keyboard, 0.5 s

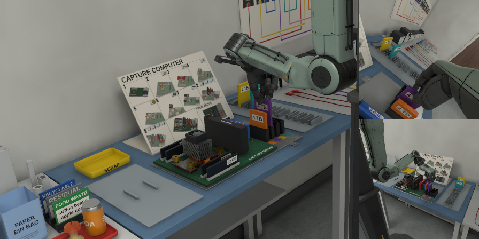R 228 543 1538, 5 100 8, 71 -9 70, 5, tips 19 43 148, 31 67 150, 7 65 149, -14 52 68. Base. Camera 1493, -4 36 93, 99 11 0

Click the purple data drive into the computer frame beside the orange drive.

> f25 x5
